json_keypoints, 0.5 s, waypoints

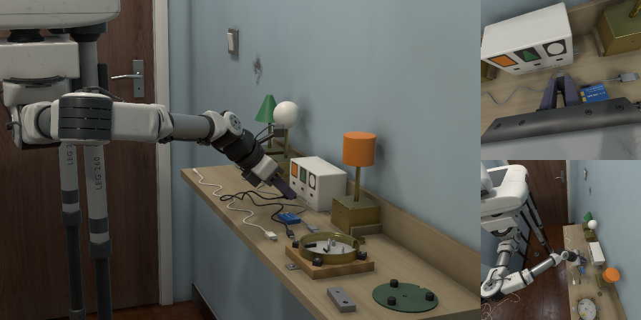R 481 500 46, 7 70 -71, 99 -12 -1, 16. Base. Camera 1738 -286 518, -85 45 -26, 46 89 1
{"arm": {"points": [472.0, 416.0, 131.2, 463.2, 502.4, 46.4, 498.7, 498.2, 46.0]}, "base": [0.0, 0.0, 0.000]}

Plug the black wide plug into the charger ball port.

{"arm": {"points": [471.0, 423.0, 126.3, 472.0, 508.4, 41.3, 491.8, 505.5, 41.1]}}
